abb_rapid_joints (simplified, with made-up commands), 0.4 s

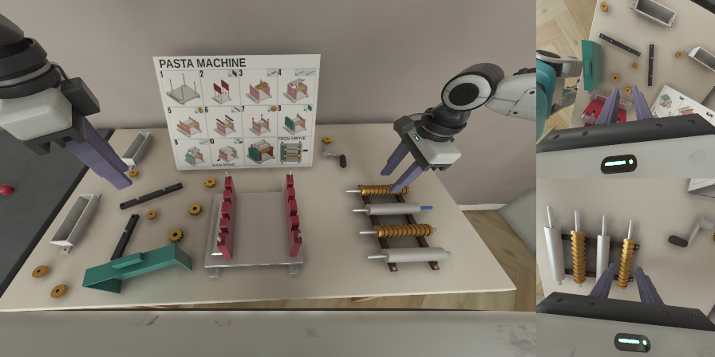R joints 102 62 -111 102 94 -79 -53, 455 -336 72, 0 0 -100, 100 3 0, 47. L joints 139 60 -123 121 -65 88 -4, 360 271 218, 0 0 -100, 85 53 0, 29. Torso joints 383. Base. Head 0 53. Camera 144 0 493, 60 0 -80, 0 -100 0
T_ROB_R: MoveAbsJ [102.5,61.6,-110.8,101.9,93.7,-79.2,-52.8], v10, fine, tool0;
T_ROB_R: g_MoveTo 47.4;
T_ROB_L: MoveAbsJ [139.1,60.5,-123.0,121.4,-65.2,88.3,-4.3], v10, fine, tool0;
T_ROB_L: g_MoveTo 29.1;
Set_torso [382.6];
Set_base [0.0,0.0,0.0];
Set_head [0.0,53.1];

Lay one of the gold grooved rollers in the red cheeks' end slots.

T_ROB_R: MoveAbsJ [99.6,61.4,-111.4,101.2,91.9,-76.4,-52.9], v60, fine, tool0;
T_ROB_L: MoveAbsJ [139.1,60.4,-123.0,121.4,-65.2,88.3,-4.3], v10, fine, tool0;
Set_base [0.1,0.1,0.0];
Set_head [-0.1,53.1];
